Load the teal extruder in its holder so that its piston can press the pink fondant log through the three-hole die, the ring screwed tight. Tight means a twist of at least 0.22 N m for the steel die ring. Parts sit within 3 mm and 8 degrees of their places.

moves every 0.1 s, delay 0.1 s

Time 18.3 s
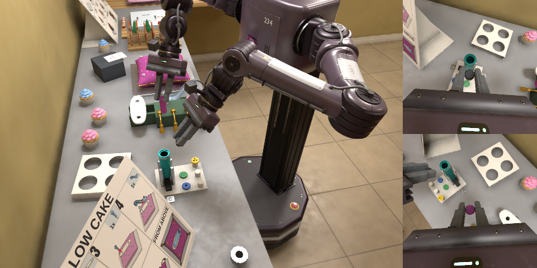C542 R469636442481585452407501537019e462576547 L482645407438573472458500591020e584601383

L493499498
L488499496
L483500494
L482501493
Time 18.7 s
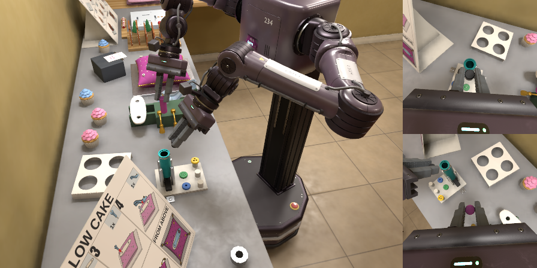C542 R469636442481585452407501537019e462576547 L478645405438573472458500591020e583601383

L485502494
L489503496499499501500
L494503498
L498504500
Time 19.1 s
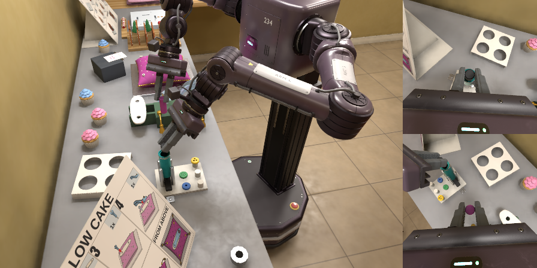C542 R469636442481585452407501537019e462576547 L472647402438573471458500591020e578602384

L500505501
L500506501
L501505501
L501503501
